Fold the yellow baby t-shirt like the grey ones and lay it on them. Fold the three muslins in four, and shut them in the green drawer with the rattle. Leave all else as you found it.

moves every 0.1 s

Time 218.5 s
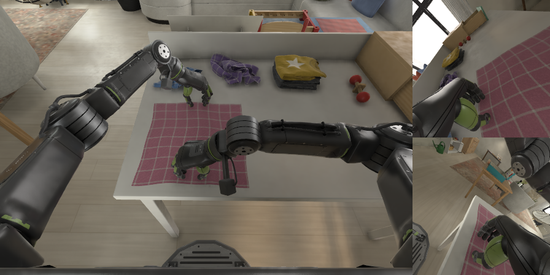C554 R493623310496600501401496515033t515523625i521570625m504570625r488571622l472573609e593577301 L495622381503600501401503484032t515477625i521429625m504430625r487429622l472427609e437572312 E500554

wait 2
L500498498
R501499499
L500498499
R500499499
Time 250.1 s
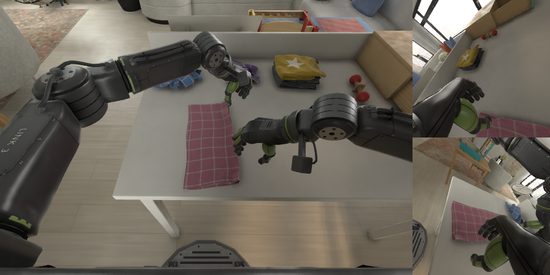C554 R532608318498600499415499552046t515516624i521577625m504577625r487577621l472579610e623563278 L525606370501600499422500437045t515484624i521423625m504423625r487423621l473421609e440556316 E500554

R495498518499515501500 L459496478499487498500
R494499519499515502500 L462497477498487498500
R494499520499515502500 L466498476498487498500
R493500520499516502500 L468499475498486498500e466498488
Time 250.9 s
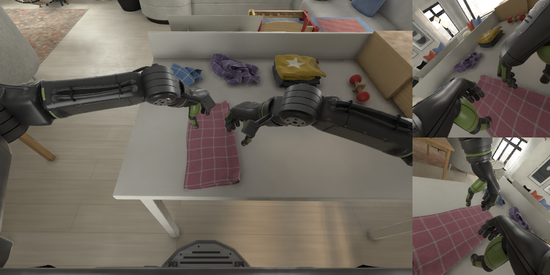C554 R526610336492600497445498584046t515516624i521577625m504577625r487577621l472579610e612571290 L498608351509600499453503412045t515484624i521423625m504423625r487423621l473421609e408559305 E500554

R481517521500513502500e476513516 L483520478499487498500
R486512515500509501500 L489515483499491498500
R492506507500505501500 L495508490
hold
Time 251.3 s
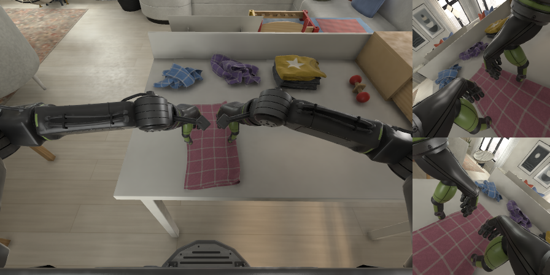C554 R518618344490599497460498592046t515516624i521577625m504577625r487577621l472579610e604576295 L492616343512599500469503405045t515484624i521424625m504423625r487423621l473421609e404565301 E500554

R501499499501500500500
hold
hold
hold
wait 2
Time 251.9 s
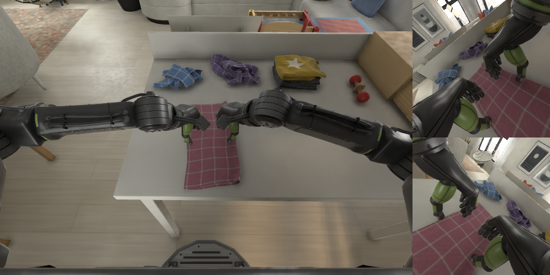C554 R518618344490599498461498592046t515516624i521577625m504577625r487577621l472579610e604576295 L492617343512599499469503405045t515484624i521424625m504423625r487423621l473421609e403564301 E500554

L500500499
hold
hold
hold
R500506500 L500507501
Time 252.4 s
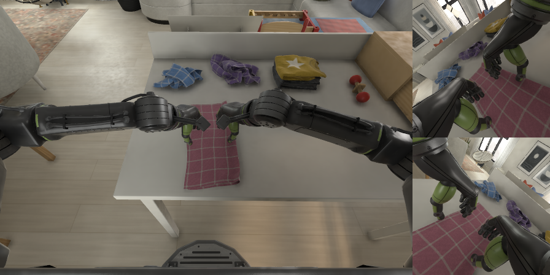C554 R518618344490599498461498592046t515516624i521577625m504577625r487577621l472579610e604576295 L492617343512599499469503405045t515484624i521424625m504423625r487423621l473421609e403565301 E500554

R502520503 L501520502
R503524503 L501524502
R502515501 L501515501
R500505499 L501506499
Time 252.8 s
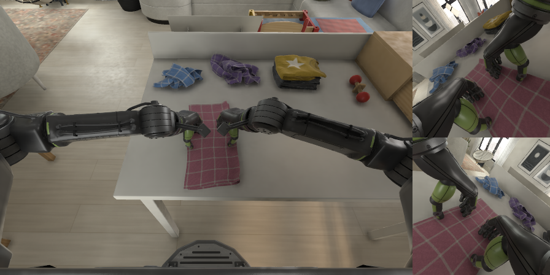C554 R519625346490599498461498592046t515516624i521577625m504577625r487577621l472579610e604579293 L493624344512599499469503405046t515484624i521424625m504423625r487423621l473421609e405569301 E500554

R500504499t500501500 L500505498
Lt501499500
R500504499 L500504499
hold
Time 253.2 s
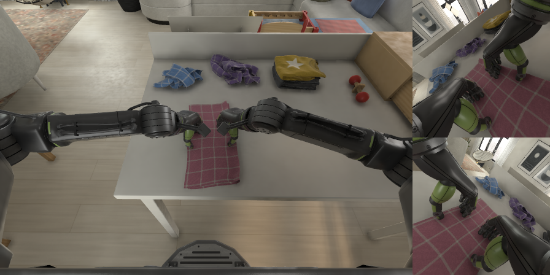C554 R519625346490599498461498592046t515516624i521577625m504577625r487577621l472579610e604579294 L493624345512599499469503405045t514484624i521424625m504423625r487423621l473421609e405569302 E500554

L500503499
Rt501502500 Lt502498500
Lt502498501
Rm500499500 Lm500499500
hold
Lt503498500
L499503499500499500500
R500504499499500499500t501503500 L500503499499499501500
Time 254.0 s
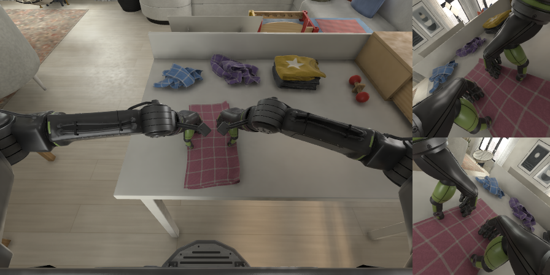C554 R519625346490599498461498592046t515516624i521577625m504577625r487577621l472579610e604579294 L492624344511599498470502405045t515483624i521424625m504423625r487423621l473421609e405569302 E500554

Rm500500501 L500503499m500501500
R500503498m500501500
L500503498500500500500
hold
Rm500501501 Lt501498500
hold
Rt500501501
hold
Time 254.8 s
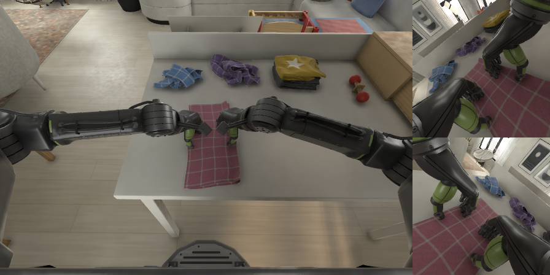C554 R519625346490600497461499592044t515518624i521577625m504577625r487577621l472579610e604579294 L493624344511599498470501405045t516483624i521424625m504423625r487423621l473421609e406569302 E500554

hold
Rt500506500i500495500m500495500r500495500l501497500 Lt500494500i500504500m500505500r500505500l500506500
Lt500495500
Rt500507499i500495500m500495500r500495500l500497500 Li500504500m500505500r500505500l500506500
R500504499t500507499i500495500m500495500r500495500l500497500 Lt500495500i500504500m500505500r500505500l500505500
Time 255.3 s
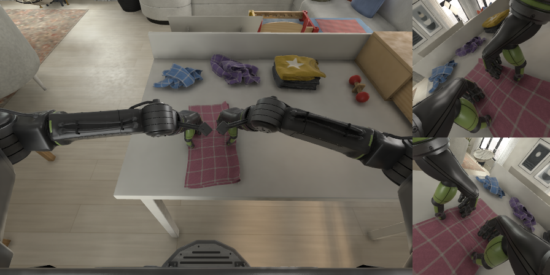C554 R519625346490599497461499592038t515520625i521572625m504573625r487573621l473577610e603579294 L493624344511599498470501405039t515481625i521427625m504427625r487427621l473426609e406569302 E500554

Ri500495500m500495500r500495500l500497500 Li500504500m500505500r500505500l500505500
Ri500495500m500495500r500495500l500497500 Lt500495500i500504500m500505500r500505500l500505500
Rt499504500i500495500m500495500r500495500l500496500 Lt500494500i500504500m500505500r500505500l500505500
Ri500495500m500495500r500495500l500496500 Lt500494500i500504500m500505500r500505500l500505500
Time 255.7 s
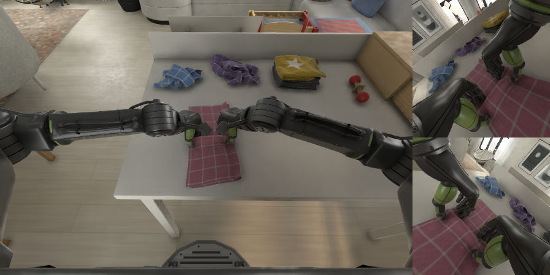C554 R519625346490599498460498592027t516525624i521567626m504569625r487567621l472573610e603579294 L493624344511599498469501405032t515478625i521432625m504431625r487433621l472433609e406569302 E500554

Rt500504500i500494500r500495500l500496500 L498504499t500494499i500504500m500505500r500505500l500505500
Rt500504500i500494500m500495500r500495500l500495500 Lt500493499i500504500m500505500r500505500l500505500
R501505498t500505500i500494500r500495500l500495500 Li500504500m500505500r500505500l500505500
Ri500493499m500496500r500495500l500494500 Li500504500m499500500r500505500l500505500
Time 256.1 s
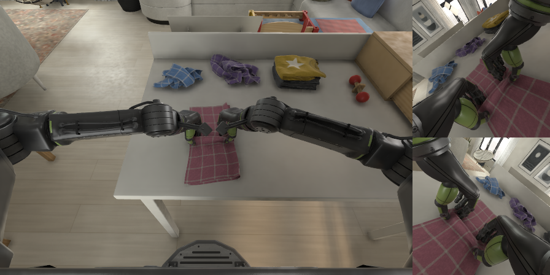C554 R518625346490599498460498592018t515529625i522561626m504563625r487560622l472566610e603579294 L493624345511599498469502405019t515471624i521438625m505436625r487440621l472440609e406569302 E500554

R502504498t500505500i499492499m500496500r500495500l500494500 Lt500496500i500504500r500505500l500505500
Rt500505499i499493499m500496500r500495500l500494500 L498504498i500504500r500505500l500505500
Rt500505500i500494500m500496501r500494500l500494500 Lt500496500i500505500r500505500l500505500
Rt499505500i500494499m499496500r500494500l500494500 Lt500496500i500505500r500505500l500505500
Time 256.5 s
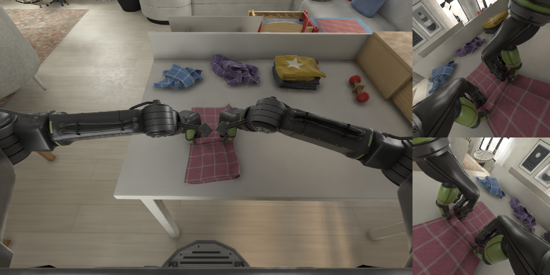C554 R518625346490599498460498592008t516534624i521553626m505559625r487555622l472559610e603579294 L493624344511599498469502405015t515468624i521442626m504435625r487446622l472446609e406569302 E500554

Rt499505500i500493498m499495500r500494499l501494500 L498505499t500495500i500506500r500505500l501505500
R502505498t500506500m500495500r500494499l501494499 Lt500495500i500506499r500505500
Rt500507499m500495500l500494499 L498504499t500495500i500507499
Rt500502499m500495500 Lt500499500i499507499
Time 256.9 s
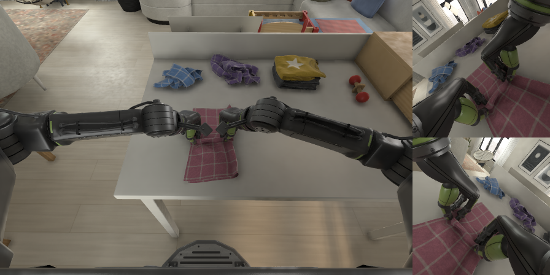C554 R518625346490599498460498592001t515536625i522550625m504554625r487549622l472551609e603579295 L493624345511599498469502405010t515465625i522446626m504436625r487452622l473451609e406569302 E500554

Rm500495500l500498500 Li499507498
Rt500512497m500498499 L498504499t501481494i498511496m500504499r500495500l500495500
R503505498t503530488i498488494m501495496 Lt504465484i498519491m501509497
Rt505544477i497480489m501491494 Lt506455473i497525486m501512495
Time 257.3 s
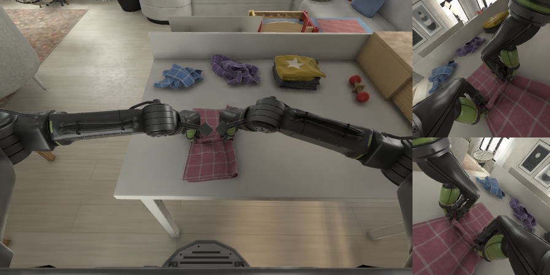C554 R518625346490599498460498592000t515537625i521551625m504552625r487548622l472549609e603579294 L493624345511599498470502405003t515461624i521447626m504439624r487449622l473448609e406569302 E500554

Rt506547472i498475487m501488494 Li498527486r500499500
Rr502494497 Lt506460475r500501500
R502504499 L498504498l500501500
Ri497474486m500487493 Li497530485m500507497
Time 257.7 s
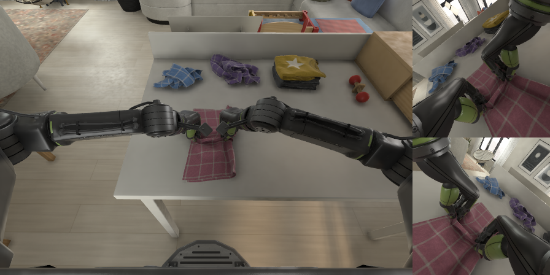C554 R518625346490599498460498592000t516538625i521551626m505552625r488547621l472549609e603579294 L493625344511599498470502405000t515456623i522444627m505442623r487449622l473446609e406569302 E500554

Rt506546471r500496498 Li497531485
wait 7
R501505498
L498505499
R502504498
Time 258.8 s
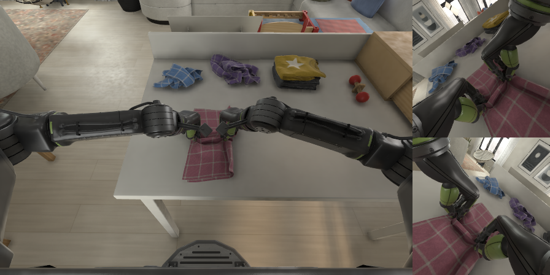C554 R518625346490599498460498592000t517538625i522551626m509552625r488545620l472549609e603579294 L493625345512599499470502405000t514455622i522444627m504442623r487449622l473447609e406569302 E500554

hold
L497504499
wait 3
R501499498 L498499499
R501493498 L498493499
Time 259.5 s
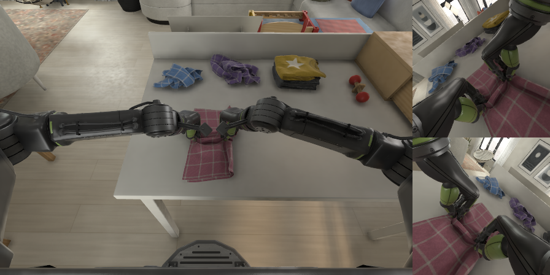C554 R519625346490599497460499592000t517539625i522551626m509553625r488544620l472549609e603579294 L493624344511599498470502405000t514455622i522444627m504442623r487449622l473447609e406569302 E500554

R500484499r501498499 L499483499
R500476498 L499475499
R500472498500501500500 L500473499
R500472498 L500473499
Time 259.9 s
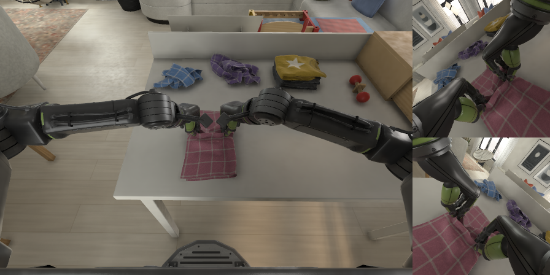C554 R519617345490599497461499592000t517539625i522550626m509553625r489543619l472549609e604575295 L493616344511599498470501405000t514455622i522444627m504442623r487449622l473447609e405565302 E500554

R500473499499501500500 L500473500500501500500
R500473499499501500500 L499474500
R500474498500502500500 L500474500499501501500e501483504
R500473498500502500500 L500474500e501482504
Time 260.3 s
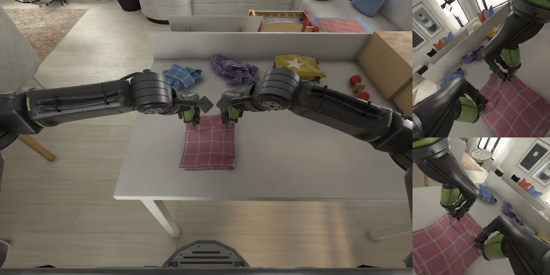C554 R519607345490599496463500593000t517539625i522551626m509553625r489542619l472549609e603571298 L493606344511599497469501405000t514455622i522444627m504442623r487449622l473447609e405559303 E500554

R500474498 L500473500e501484503
R500473499499501500500 L500473499500501500500
R500473498e498484506 L499473499
R500474498500502500500 L499473500
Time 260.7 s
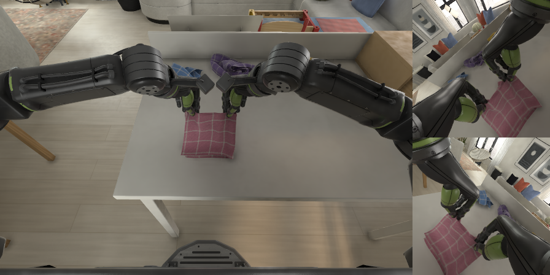C554 R518594345490599496465500594000t517539625i522551626m509553625r489542619l472549609e603564300 L493593344510599497467500405000t514455622i522444627m504442623r487449622l473447609e405552304 E500554

R501474498500502499500 L499473500
R500475498 L500475500499501501500
R500479499500501500500 L500479500
R500485499 L499485499
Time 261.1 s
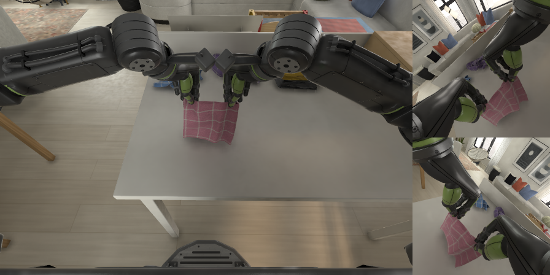C554 R519584344490599496467501594000t517539625i522551626m509553625r489542619l472549609e601559302 L493583345509599496467499406000t514455622i522444627m504442623r487449622l473447609e406547305 E500554

R500492499 L499491499
hold
R501499499
L500499499
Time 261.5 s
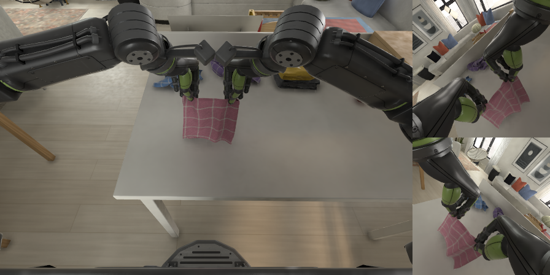C554 R518582344490599496467501594000t517539625i522551626m509553625r489542619l472549609e601558303 L493581345509599496467499406000t514455622i522444627m504442623r487449622l473447609e406546305 E500554

hold
R500499499t505546472
hold
hold
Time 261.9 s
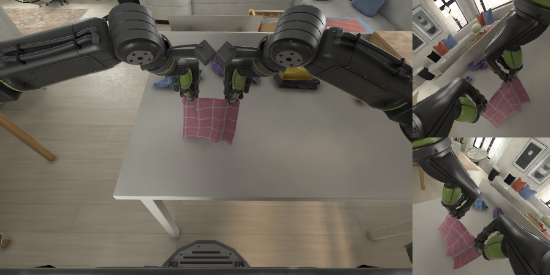C554 R519582344490599496467501594000t517539625i522551626m509553625r489542619l472549609e601558303 L493581345509599496467499406000t514455622i522444627m504442623r487449622l473447609e406546305 E500554

hold
hold
hold
hold
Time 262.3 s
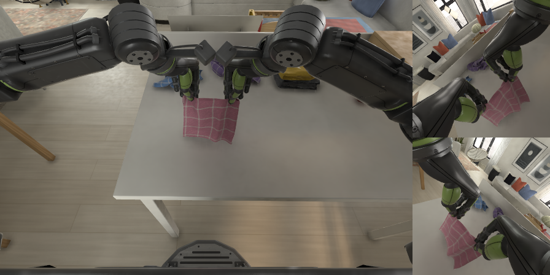C554 R519582344490599496467501594000t517539625i522551626m509553625r489542619l472549609e601558303 L493581345509599496467499406000t514455622i522444627m504442623r487449622l473447609e406546305 E500554

hold
hold
hold
hold
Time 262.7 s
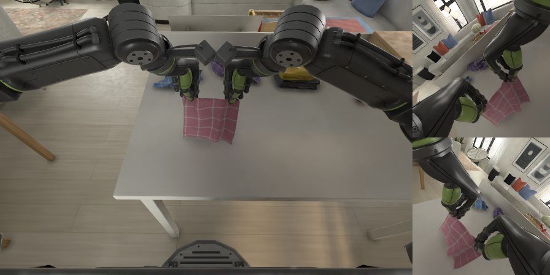C554 R519582344490599496467501594000t517539625i522551626m509553625r489542619l472549609e601558303 L493581345509599496467499406000t514455622i522444627m504442623r487449622l473447609e406546305 E500554

hold
hold
hold
R500497493 L499497493
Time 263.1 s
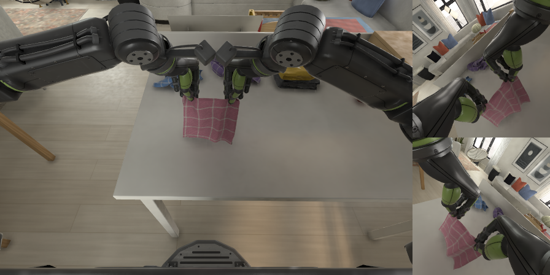C554 R519582344490599496467501594000t517539625i522551626m509553625r489542619l472549609e601558302 L493581344509599496467499406000t514455622i522444627m504442623r487449622l473447609e406546305 E500554

R500496486 L500496486
R500493477 L500493478
R499492472 L500492472e495493497
R499491470 L500491470e495491497
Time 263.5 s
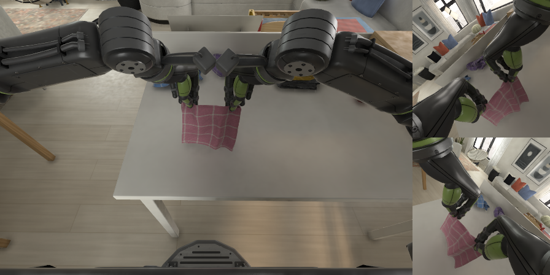C554 R518579334490599496467500594000t517539625i522551626m509553625r489542619l472549609e602557302 L493578335509600496467500406000t514454622i522444627m504442623r487449622l473447609e405544304 E500554

R499492470 L500492470500501499500
R499492470 L501492470
R499492471 L500492471500500500500
R499493476 L500493476
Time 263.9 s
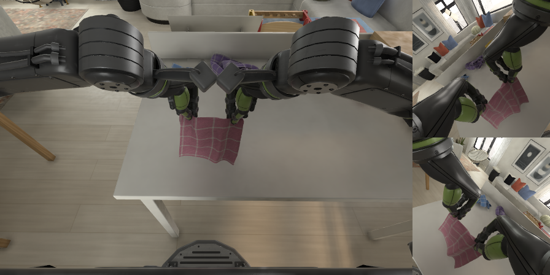C554 R518576322490599496467500594000t517539625i522551626m509553625r489542619l472549609e603555302 L493576323510599497466500406000t513454622i522444627m504442623r487449622l473447609e404541303 E500554

R499495483 L500495482
R500497491 L500497491
L500498497
R500499499
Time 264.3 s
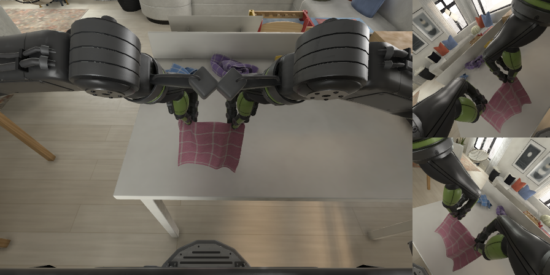C554 R518575319490599496467501594000t517539625i522551626m509553625r489542619l472549609e602554303 L493575320510599496466500406000t513454622i522444627m504442623r487449622l473447609e404540304 E500554

hold
hold
hold
hold
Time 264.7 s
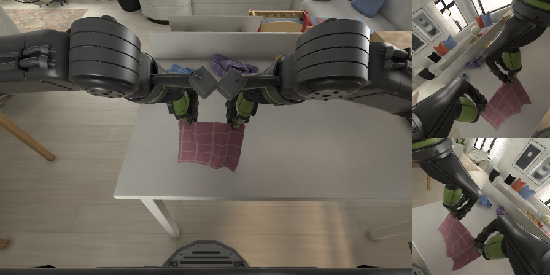C554 R518575319490599496467501594000t517539625i522551626m509553625r489542619l472549609e602554303 L493575320510599496466500406000t513454622i522444627m504442623r487449622l473447609e404540304 E500554

hold
B500499500
B500496500
B499492500
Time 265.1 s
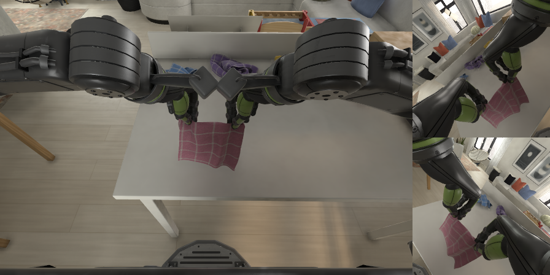C554 R518575319490599496467501594000t517539625i522551626m509553625r489542619l472549609e603554302 L493575320510599496466500406000t513454622i522444627m504442623r487449622l473447609e404540304 E500554

B499487500
B498482500
B498478500
B498474500
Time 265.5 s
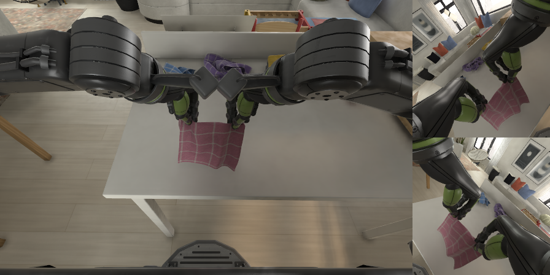C554 R518575319490599496467501594000t517539625i522551626m509553625r489542619l472549609e601554303 L493575320510599496466500406000t513454622i522444627m504442623r487449622l473447609e403540304 E500554

B498470500
B497466500
B496462500
B496458500
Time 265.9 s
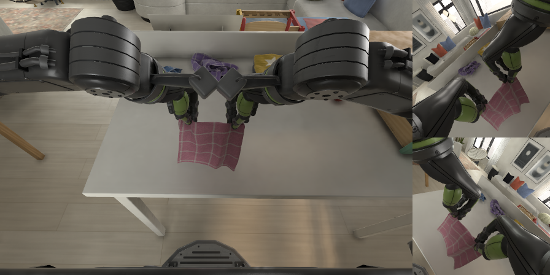C554 R518575319490599496467501594000t517539625i522551626m509553625r489542619l472549609e603554302 L493575320510599496466500406000t513454622i522444627m504442623r487449622l473447609e405540303 E500554

L502499498 B496455500
B496451500
B495448500
B495445500
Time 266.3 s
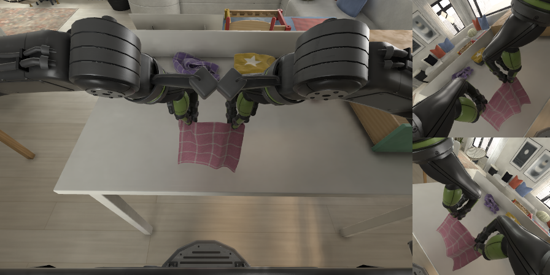C554 R518575319490599496467501594000t517539625i522551626m509553625r489542619l472549609e600554303 L493575320510599496466500406000t513454622i522444627m504442623r487449622l473447609e401540304 E500554

B495443500
B495440500
B495438500
B494436500
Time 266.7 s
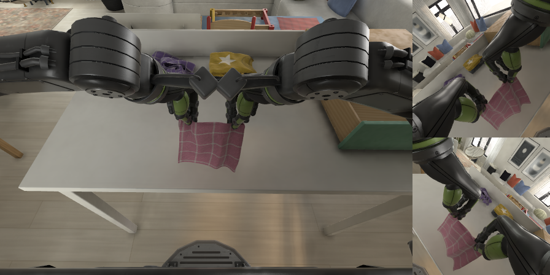C554 R518575319490599496467501594000t517539625i522551626m509553625r489542619l472549609e599554303 L493575320510599496466500406000t513454622i522444627m504442623r487449622l473447609e401540304 E500554

B494434500
B494433500
B494432500
B494432500
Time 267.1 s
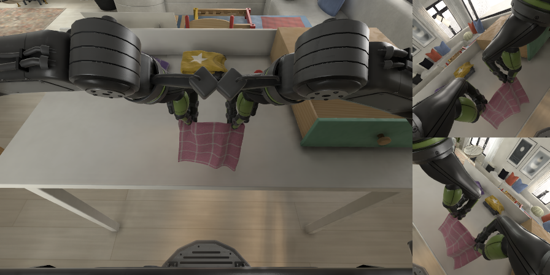C554 R518575319490599496467501594000t517539625i522551626m509553625r489542619l472549609e599554303 L493575320510599496466500406000t513454622i522444627m504442623r487449622l473447609e400540304 E500554

B494431500
B494431500
B494431500
B494431500
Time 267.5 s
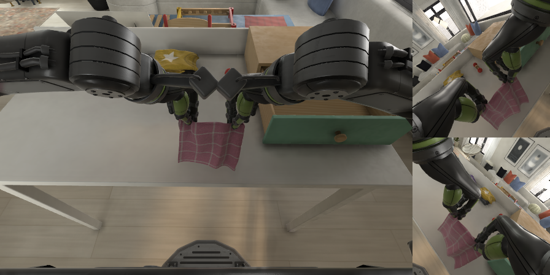C554 R518575319490599496467501594000t517539625i522551626m509553625r489542619l472549609e598554303 L493575320510599496466500406000t513454622i522444627m504442623r487449622l473447609e400540304 E500554

B494432500
B494433500
B494434500
B494436500
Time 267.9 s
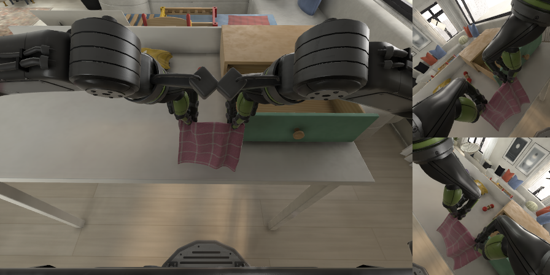C554 R518575319490599496467501594000t517539625i522551626m509553625r489542619l472549609e599554303 L493575320510599496466500406000t513454622i522444627m504442623r487449622l473447609e400540304 E500554

B494438500
B495440500
B495443500
B495446500
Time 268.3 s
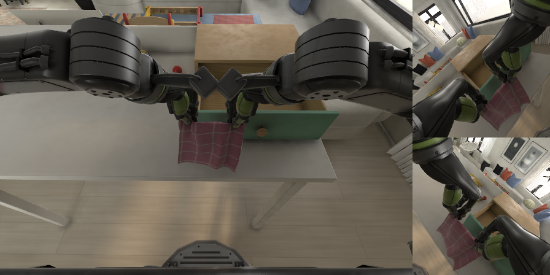C554 R518576319490599496467501594000t517539625i522551626m509553625r489542619l472549609e599554303 L493575320510599496466500406000t513454622i522444627m504442623r487449622l473447609e401540304 E500554

B495448500
B496451500
B496455500
B496458500
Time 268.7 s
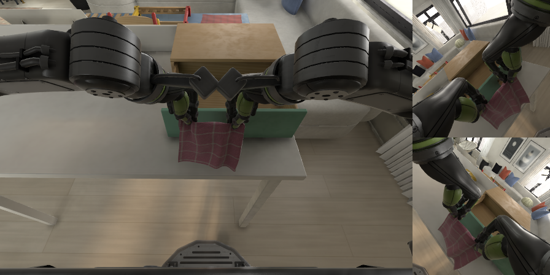C554 R518575319490599496467501594000t517539625i522551626m509553625r489542619l472549609e602554303 L493575320510599496466500406000t513454622i522444627m504442623r487449622l473447609e403540304 E500554

B496462500
B497466500
B497470500
B498474500
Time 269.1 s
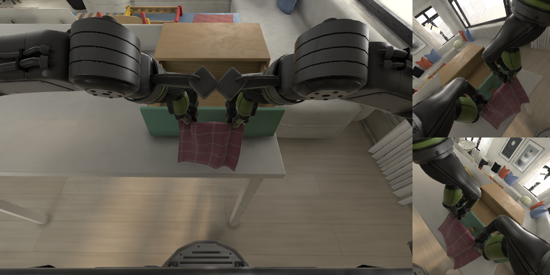C554 R518576319490599496467501594000t517539625i522551626m509553625r489542619l472549609e600554303 L493575320510599496466500406000t513454622i522444627m504442623r487449622l473447609e402540304 E500554

B498479500
B499483500
B499487500
B499492500
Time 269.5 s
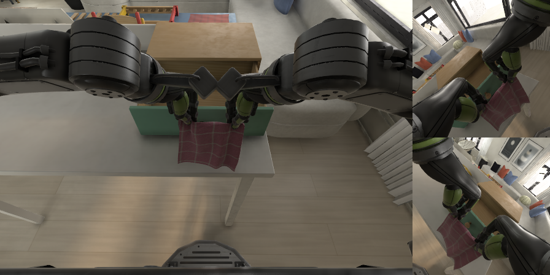C554 R518575319490599496467501594000t517539625i522551626m509553625r489542619l472549609e602554303 L493575320510599496466500406000t513454622i522444627m504442623r487449622l473447609e403540304 E500554

B499496500
hold
hold
hold
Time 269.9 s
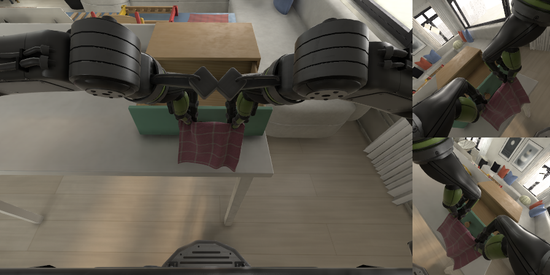C554 R518575319490599496467501594000t517539625i522551626m509553625r489542619l472549609e602554303 L493575320510599496466500406000t513454622i522444627m504442623r487449622l473447609e404540304 E500554

hold
hold
hold
hold
